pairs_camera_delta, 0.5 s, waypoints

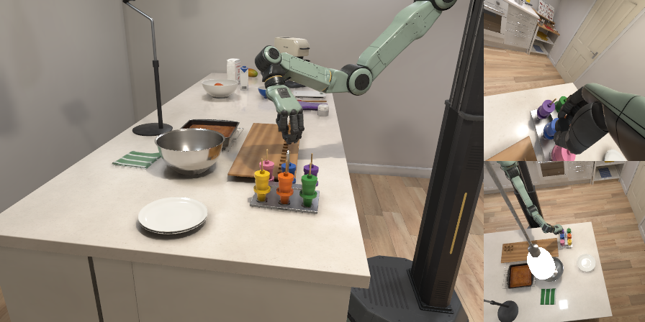R 153 -81 1241, 1 92 40, 39 36 -85, 24, tips 20 34 148, 31 78 150, 9 77 150, -13 52 67. Base. Camera 588, 0 -92 -38

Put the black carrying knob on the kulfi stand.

position x=-13 y=+15 z=-80 rotation rx=-0.4 ry=-11.5 rz=-4.6 grip=-15 thumb thumb_x=+0 thumb_y=+9 thumb_z=-2 index index_x=-1 index_y=-3 index_z=-1 middle middle_x=+0 middle_y=-5 middle_z=-2 ring ring_x=+0 ring_y=-1 ring_z=+0 | base forward=+0 left=+0 turn_left=+0.0
